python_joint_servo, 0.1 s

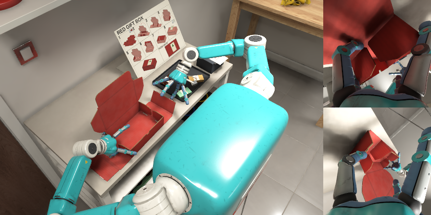R joints 42 74 -48 116 117 -54 -57, 386 -203 985, -2 73 -68, -3 68 73, 98, tips 0 -39 125, 98 0 107, 0 73 123, -98 0 106. L joints 44 53 -53 111 -88 51 52, 406 102 925, 2 -73 -69, 100 3 0, 126, tips 0 95 109, 46 0 122, 0 -84 118, -84 0 117. Torso joints 482. Base. Camera -148 447 1901, 43 -48 -76, -76 -65 -2
right.servo_j([0.740, 1.291, -0.841, 2.017, 2.038, -0.950, -0.999])
right.gripper.move(0.098)
right.move_thumb(0.000, -0.039, 0.125)
right.move_index(0.098, 0.000, 0.107)
right.move_middle(0.000, 0.073, 0.123)
right.move_ring(-0.098, 0.000, 0.106)
left.servo_j([0.768, 0.927, -0.933, 1.936, -1.528, 0.896, 0.906])
left.gripper.move(0.126)
left.move_thumb(0.000, 0.095, 0.109)
left.move_index(0.046, 0.000, 0.122)
left.move_middle(0.000, -0.084, 0.118)
left.move_ring(-0.084, 0.000, 0.117)
torso.move(0.482)
base.move(0.000, 0.000, 0.000)

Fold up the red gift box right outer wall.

right.servo_j([0.756, 1.299, -0.868, 2.018, 1.986, -0.970, -0.970])
right.gripper.move(0.123)
right.move_thumb(0.000, -0.067, 0.121)
left.servo_j([0.766, 0.915, -0.942, 1.928, -1.547, 0.885, 0.917])
left.move_thumb(-0.001, 0.092, 0.111)
left.move_index(0.063, 0.000, 0.121)
left.move_middle(0.000, -0.075, 0.123)
